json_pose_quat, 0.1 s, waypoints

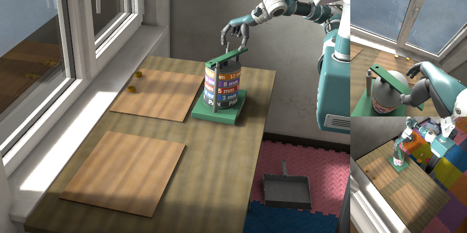R 439 -287 271, 20 17 -97, 94 -30 14, 55, tips 15 12 124, 24 82 125, 6 81 125, -10 40 66, -21 39 60. Base. Camera 190 1451 1052, 22 -81 -54, -96 -27 0
{"arm": {"position": [0.439, -0.287, 0.271], "rotation": [0.010, -0.797, -0.590, -0.132], "gripper": 0.055, "thumb": [0.015, 0.012, 0.124], "index": [0.024, 0.082, 0.125], "middle": [0.006, 0.081, 0.125], "ring": [-0.010, 0.040, 0.066], "little": [-0.021, 0.039, 0.060]}, "base": [0.000, 0.000, 0.000]}

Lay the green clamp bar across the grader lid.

{"arm": {"position": [0.444, -0.280, 0.274], "rotation": [0.005, -0.820, -0.565, -0.092], "index": [0.024, 0.081, 0.125]}, "base": [0.000, -0.001, 0.001]}
